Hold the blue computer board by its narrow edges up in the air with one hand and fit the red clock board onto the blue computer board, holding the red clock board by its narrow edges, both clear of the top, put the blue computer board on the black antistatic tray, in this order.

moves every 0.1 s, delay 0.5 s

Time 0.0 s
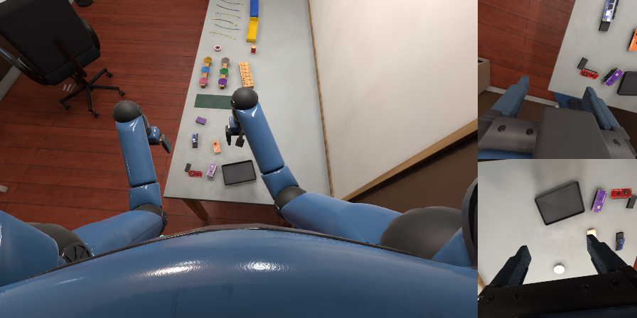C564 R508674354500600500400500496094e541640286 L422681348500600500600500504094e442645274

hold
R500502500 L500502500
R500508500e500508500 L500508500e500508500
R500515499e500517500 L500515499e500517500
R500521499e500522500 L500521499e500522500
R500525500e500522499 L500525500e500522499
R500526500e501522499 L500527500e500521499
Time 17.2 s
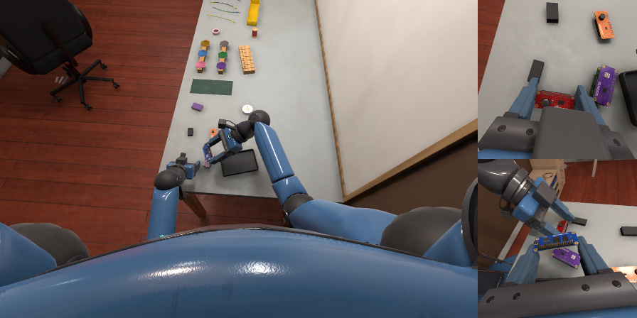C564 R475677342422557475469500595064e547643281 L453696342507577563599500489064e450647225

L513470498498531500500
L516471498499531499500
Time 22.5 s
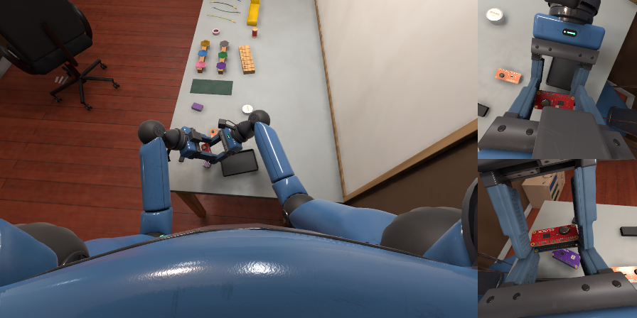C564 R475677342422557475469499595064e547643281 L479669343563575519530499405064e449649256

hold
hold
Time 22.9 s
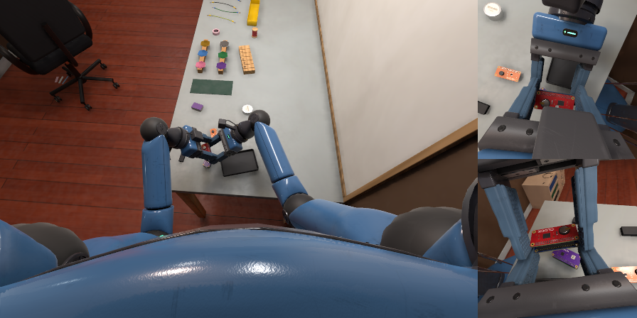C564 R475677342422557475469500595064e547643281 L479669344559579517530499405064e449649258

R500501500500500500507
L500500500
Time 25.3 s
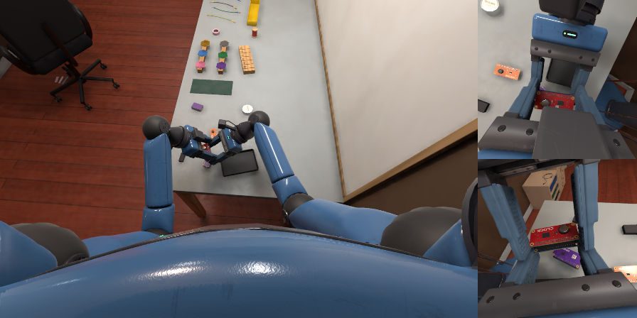C564 R475678342422557474470502595064e547643281 L479669343556581516530498405064e449648259

L500511500
hold
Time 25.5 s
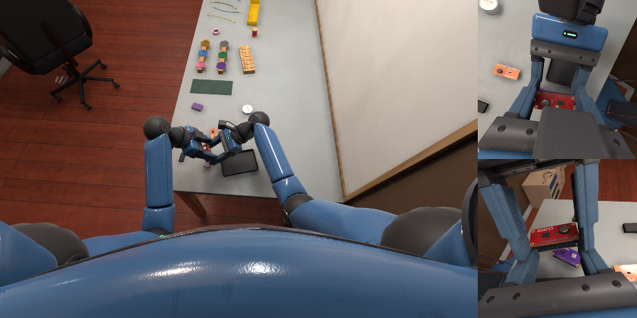C564 R475679342422558475470502595064e547643281 L480670343556581516530497405064e449648259

hold
L500510500500500500500
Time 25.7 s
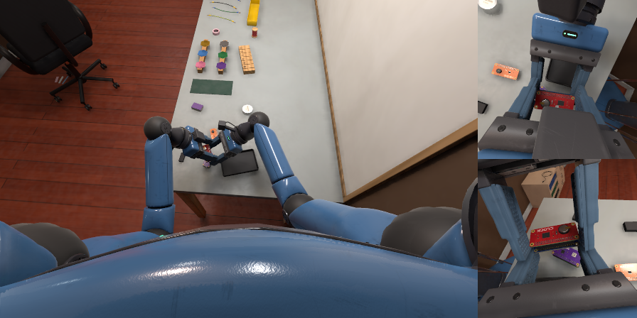C564 R475680342423558475470502596064e547643281 L480671343556581515530497405064e450648258

L500511500
L500512500501499500500
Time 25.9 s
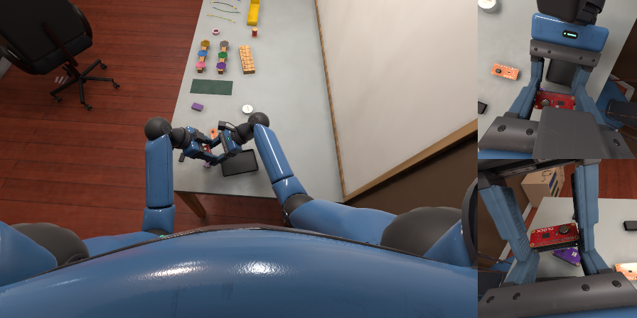C564 R475680342423558475471502596064e547643281 L480672343556581515530497405064e450648258

L500513500501499500500
hold
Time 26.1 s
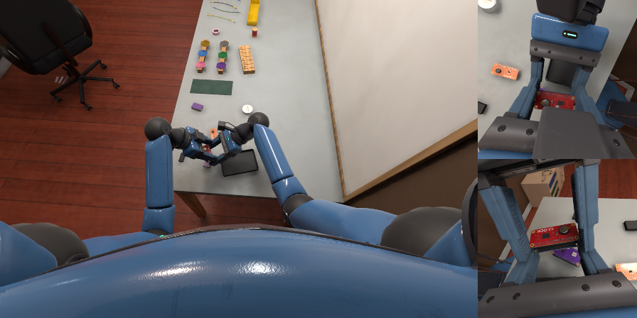C564 R475680342423558475471502596064e547643281 L480672343556581515530498405064e450648258

hold
hold
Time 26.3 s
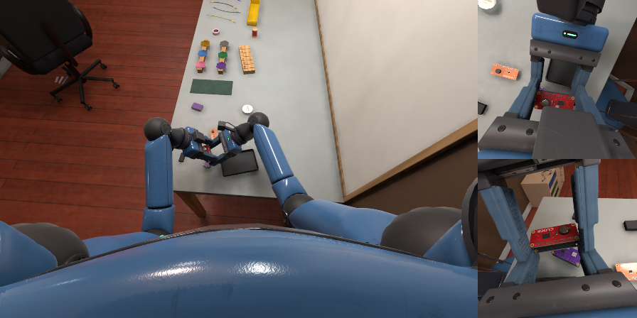C564 R475680342423559475471502596064e547643281 L480672343557581515529497404064e450648258

L500505500
L500499500500499502500
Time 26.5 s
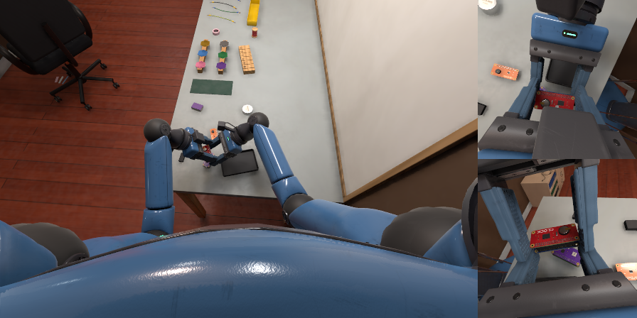C564 R475681342423559475471502596064e547643281 L480672343558580516530498404064e449649257

L500495500
R500493500500500502510 L500493500501500502500
R501496501500500501507 L500495500
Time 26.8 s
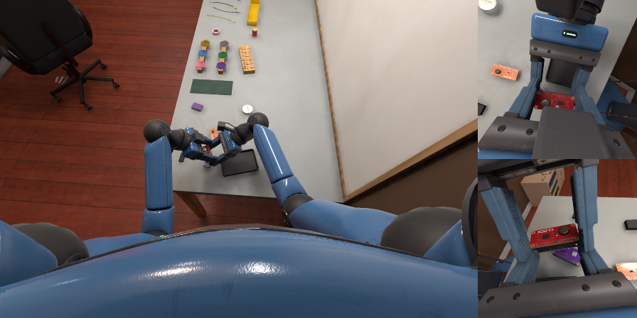C564 R475681342423559475471503596064e547643281 L480672343558580516529498404064e449649257

R501499500
hold
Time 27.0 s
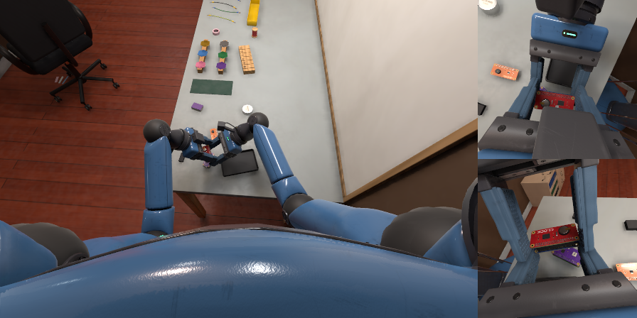C564 R475680342423559475470502596064e547643281 L479672343558580516530498405064e449649257

R500500500500500501500
R499501500499500505500 L500500500
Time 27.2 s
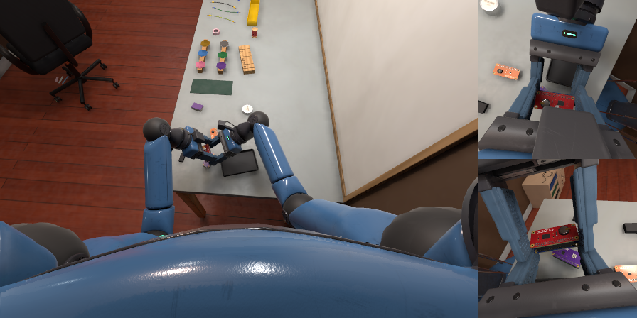C564 R475679342422558474470502595064e547643281 L479670343557581517530499405064e450649258

R498502499498500509500
hold
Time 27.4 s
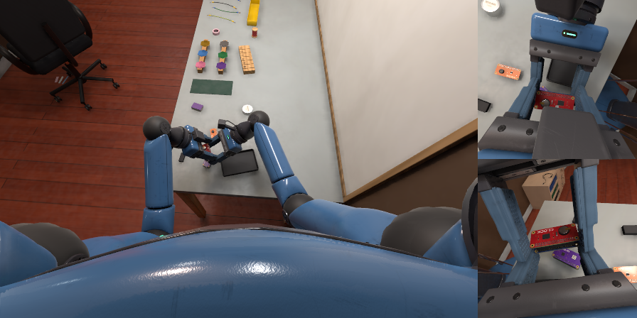C564 R475678342422557475470501595066e547643281 L480669343556581517530499405064e450648258

R499500500500500502500
hold
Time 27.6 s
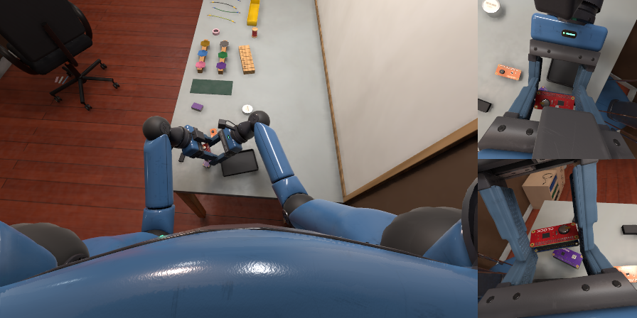C564 R475678342422557475470501595071e547643281 L479669343556581517530500405064e450648258

hold
hold
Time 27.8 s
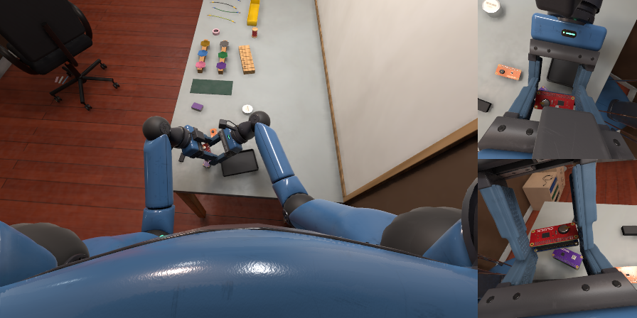C564 R475678342420554474470501595071e547643281 L479669343556581517530500405064e450648258

R500499499500500500479
hold
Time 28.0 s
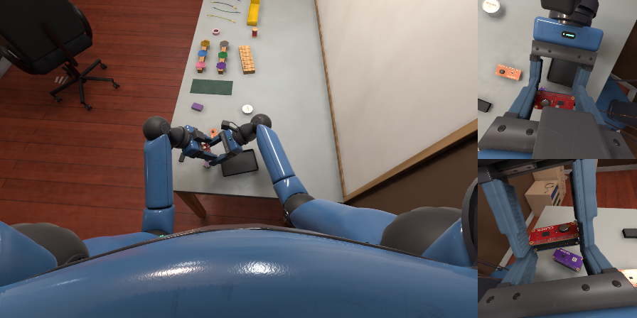C564 R474678342417550474470501595071e548643281 L479669343556581517530500405064e450648258

hold
R500500500
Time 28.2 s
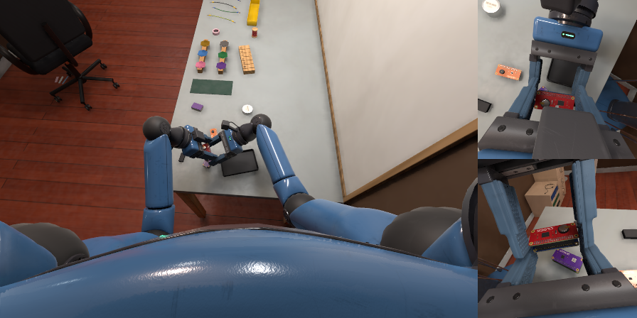C564 R474678342417549474470500595071e548643281 L479669343556581517530500405064e450648258

hold
L500501500499500503500
L500502500498500506500
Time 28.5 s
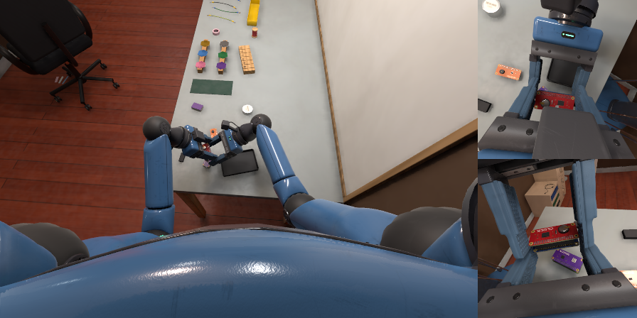C564 R474678342417549474470500595071e548643281 L479669343556581517530500405064e450648258

L500505500
L500509500
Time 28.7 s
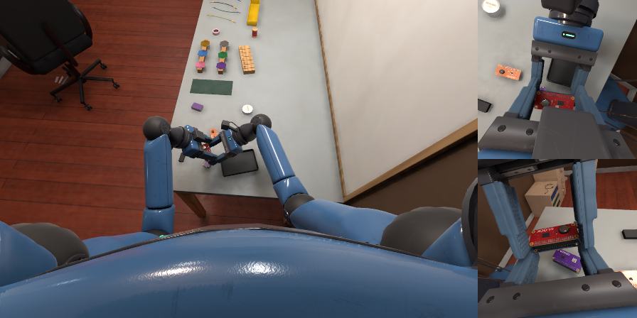C564 R474678342417549474470500595064e548643281 L479669343556581517530500405064e450648258

L500513500
L499514500500500500500
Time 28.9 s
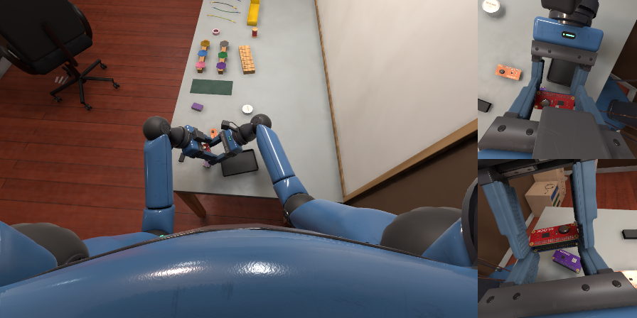C564 R474678342417549474470500595064e548643281 L479669343556581517530500405064e450648258

L499515500500500500500
L500516500
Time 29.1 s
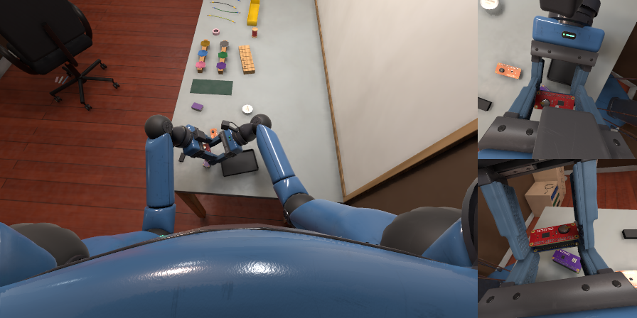C564 R474678342417549474470500595064e548643281 L480670343552584516530500405064e450648259

L501516500
L501515500
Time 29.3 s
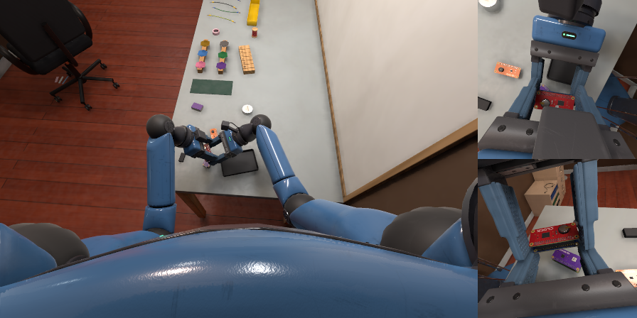C564 R474679342417550474470501595064e548643281 L480671343552584516530499405064e450648259

hold
hold
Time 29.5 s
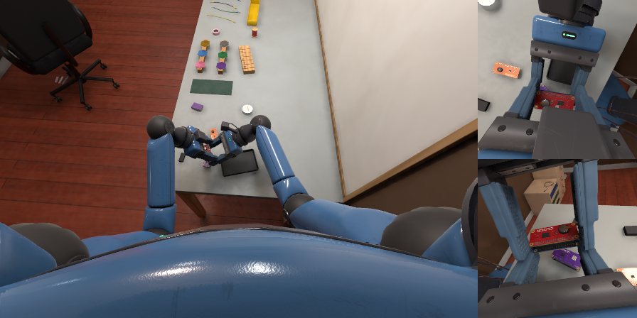C564 R474680342418551474471501596064e548643281 L480672343552584515529499404064e450648259

hold
L500506500
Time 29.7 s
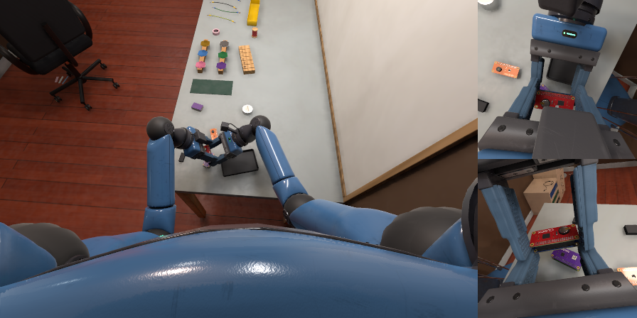C564 R474681342418551474471501596064e548643281 L479673343553584515529499404064e450648258

L500500500500499502500
L501495500
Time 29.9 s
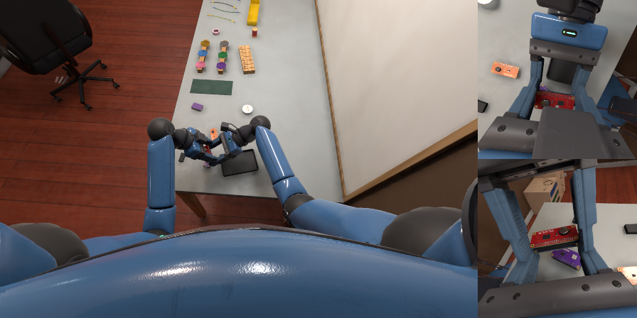C564 R474681342418552474471501596064e547643281 L480674343553584515529499404064e450648258

L501493500500500502510
L500495500500500501506
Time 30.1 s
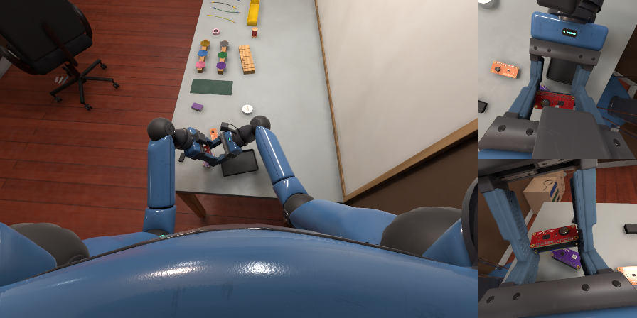C564 R474681342418552474471501596064e548643281 L480674343553584515529499404064e450648258

L500498500
hold
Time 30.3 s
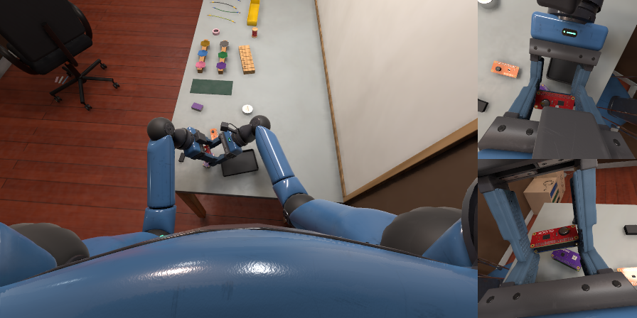C564 R474680342418551474470501596064e548643281 L479673343552584515529499404064e450648258

hold
hold
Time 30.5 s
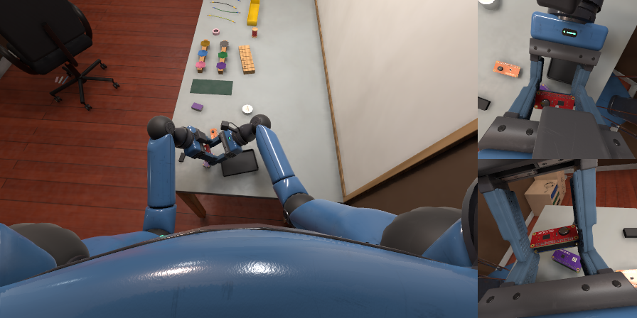C564 R474679342417550474470501595064e548643281 L479671343551585516530500405064e450648259

hold
L499498500501500501500
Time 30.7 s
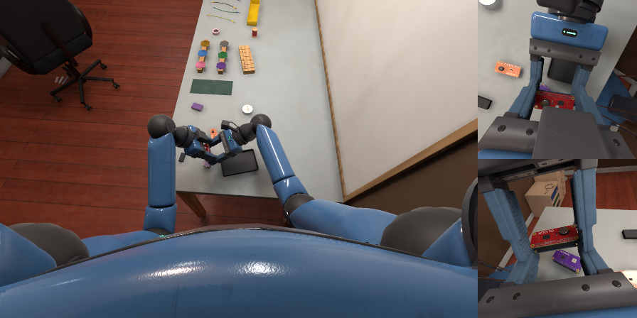C564 R474678342417549474470500595064e548643281 L479671343550585516530500405064e450648259

L499497500503500501480
hold
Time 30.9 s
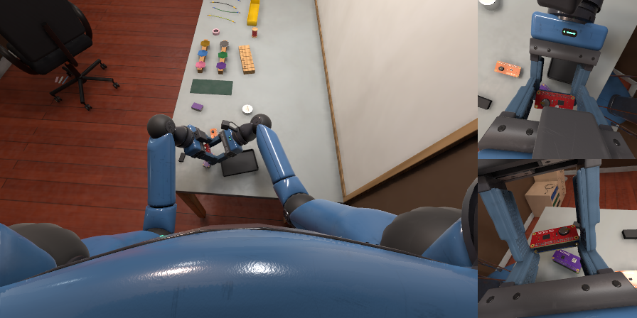C564 R474678342417549474470500595064e548643281 L479671343550585516530500405070e450648259

hold
hold
L499500500500500501500
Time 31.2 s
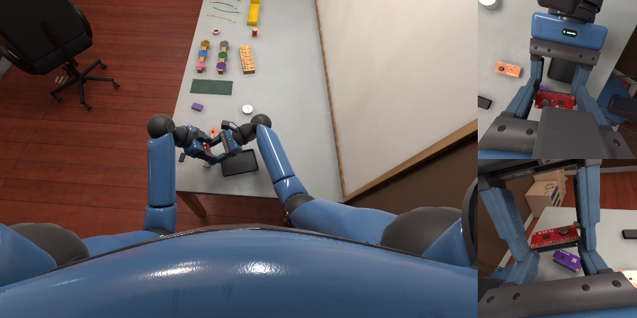C564 R474678342417549474470500595064e548643281 L479670343550585516530500405070e450648259

L500502500499500504500
L500503500498500508500
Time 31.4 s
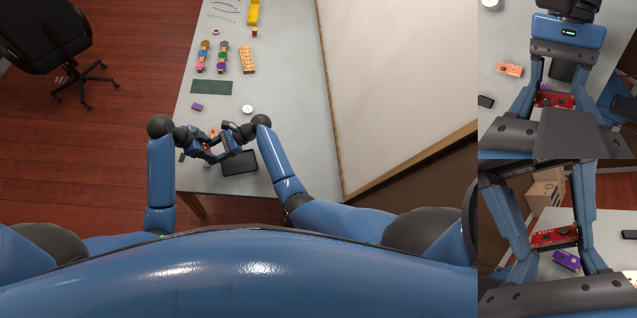C564 R474678342417549474470500595064e548643281 L479670343550585517530502405064e450648258

L500500500
L499496500500500502500
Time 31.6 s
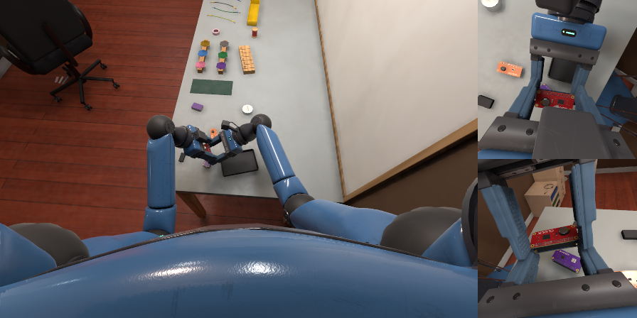C564 R474678342417549474470499595064e548643281 L479670343550585517530502405064e450648258

L499496500
hold
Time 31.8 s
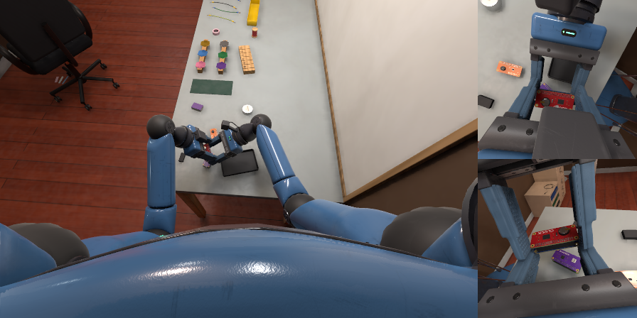C564 R474678342417549474470500595064e548643281 L479670343549586517530502405064e450648258

hold
L500499500500500500500
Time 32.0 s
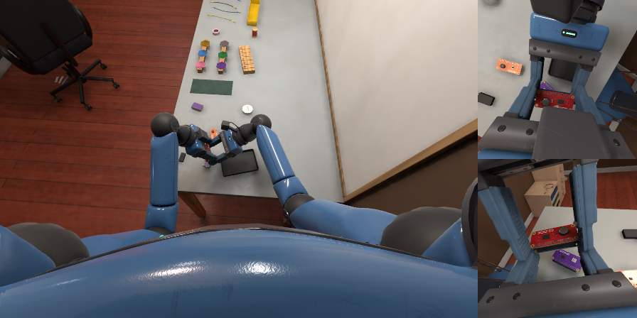C564 R474678342417549474470500595064e548643281 L479670343544589515530502405064e451648260

R501501500500500500516
L500499500
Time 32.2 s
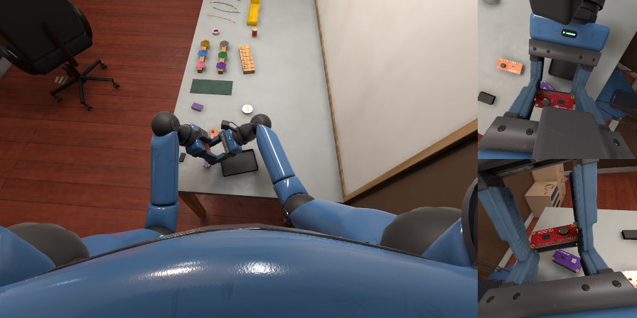C564 R474678342417549474470500595064e548643281 L479670343543589515530502405064e451648260

R501501499
hold
L500500499
hold
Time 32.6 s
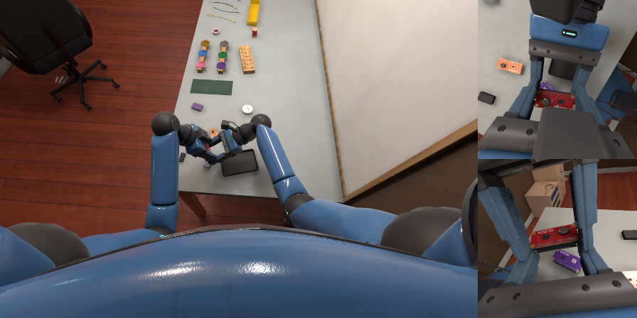C564 R474678342417549474470500595064e548643281 L479670343543589515530502405064e451648260

R502499501
R510495507 L499501496
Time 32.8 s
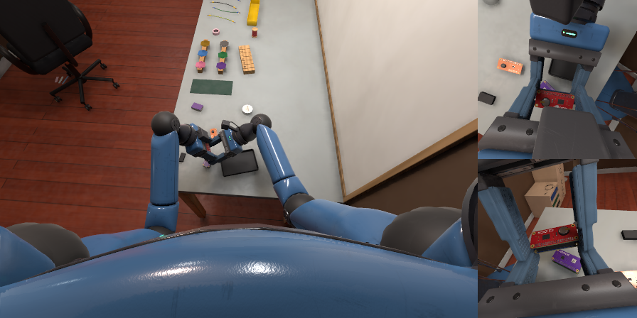C564 R474678342417549474470500595071e548643281 L479670343543589515530502405064e451648260

R521491514 L500502494499498500500
R530490523 L514508498497487502500
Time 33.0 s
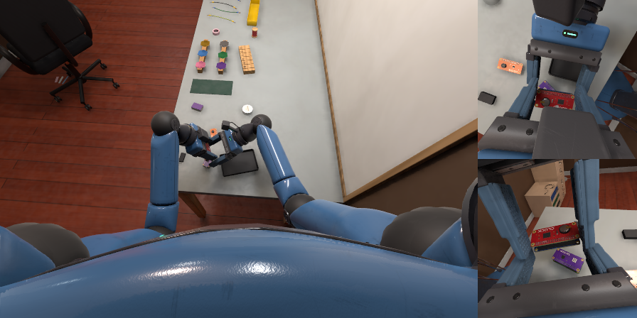C564 R474678342417549474470500595080e548643281 L479670343543589515530502405064e451648261

R536491531 L529516502493475504500
R538493535 L533517506493464505500
R537494536 L528515507494457505500
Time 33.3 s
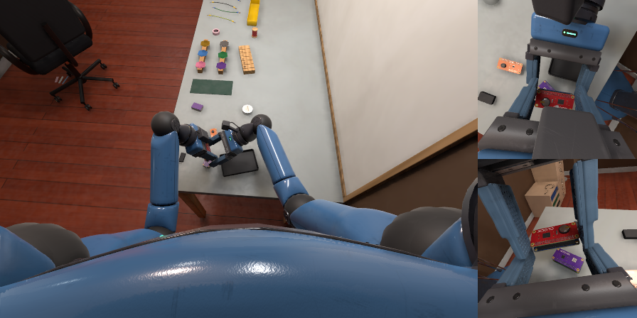C564 R475678342417549474470500595080e548643281 L479670343543589515530502405064e451648260

R535494537 L525515506496455503500
R535495537 L523515506498454502500
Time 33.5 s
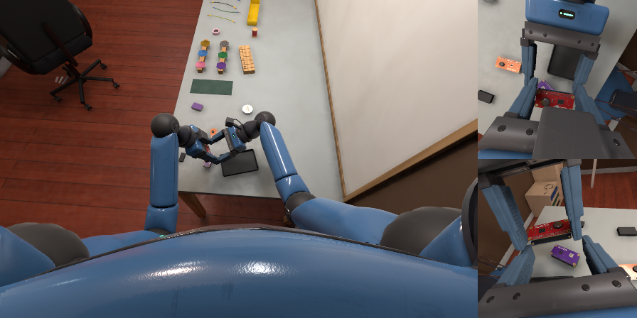C564 R479676345417549474470500595080e549643283 L479670342543589516531502405064e451648259

R534496538500500499500 L522517506501454501500
R533497537 L520518505503455500500
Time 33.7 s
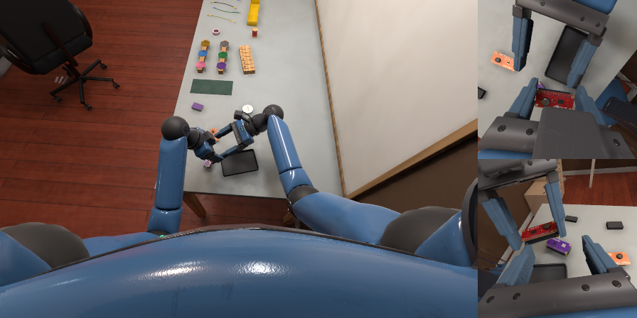C564 R487674352417549474470500595080e551641288 L485674343537591519548498412064e452649258

R527497530 L513517503504463499500
R519499521 L507513502504474499500
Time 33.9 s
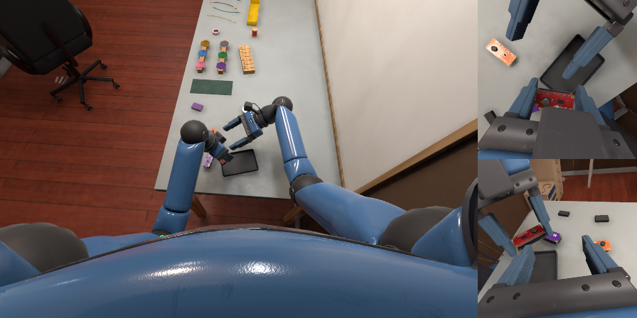C564 R495673359417549474470500595080e552637295 L491677344526593524574497433064e454648258

R509499511 L503507500503486499500
R503499503
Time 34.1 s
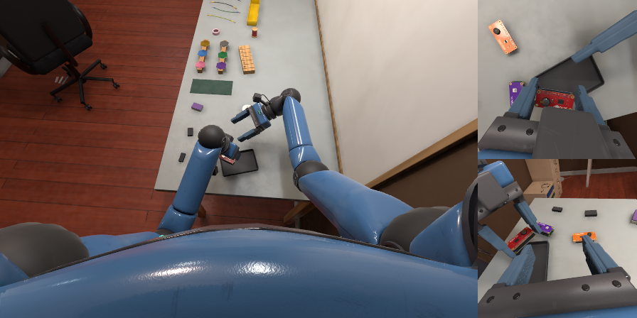C564 R503672368417549474470500595080e555632304 L497681345514594530592498462064e456648258

L499500499
hold
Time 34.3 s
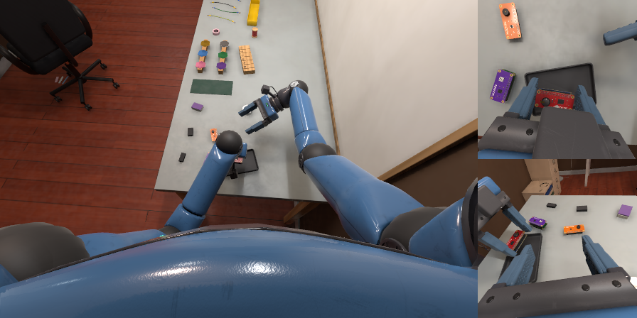C564 R510671376417549474470500595080e558623314 L501685347502594535600499495064e459648260

hold
hold
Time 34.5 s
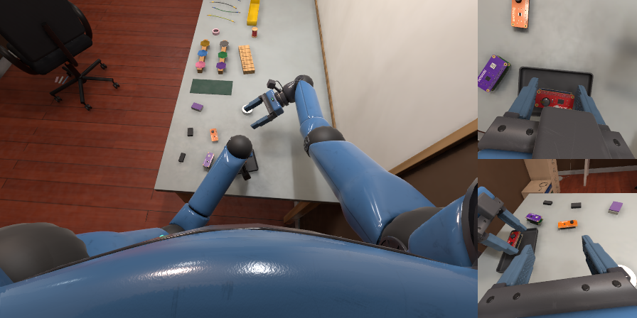C564 R514671381417549474470500595080e560616321 L503688347495593538599499516064e460647260

L500500500
L500500500
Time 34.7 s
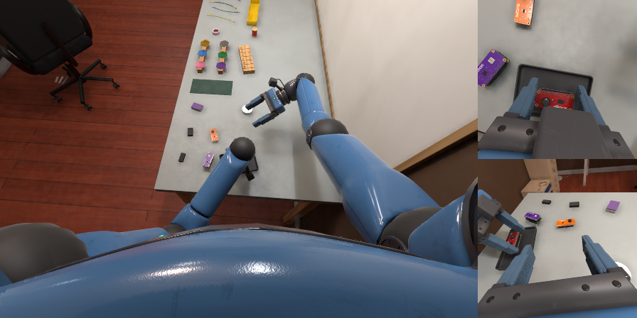C564 R515671382417549474470500595080e561614322 L503689347494592539598498520064e461647260

L500500500
L500500500
